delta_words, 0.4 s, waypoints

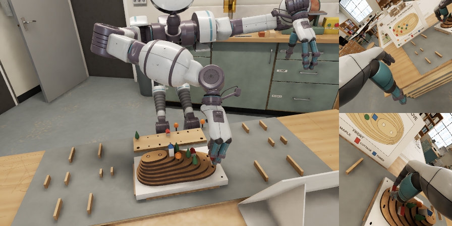R 116 522 585, -17 99 -1, 10 1 -99, 9, tips 21 38 153, 23 77 155, 9 56 78. L 543 352 990, 0 100 0, -15 0 99, 119, tips 21 14 152, 30 -130 154, 6 -130 154. Base. Camera 1393, -3 51 86, 100 6 0

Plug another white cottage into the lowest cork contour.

R down 11 near 1 tipaway 0 close 9t501508498i501492498m500500500 L right 0 B500500500
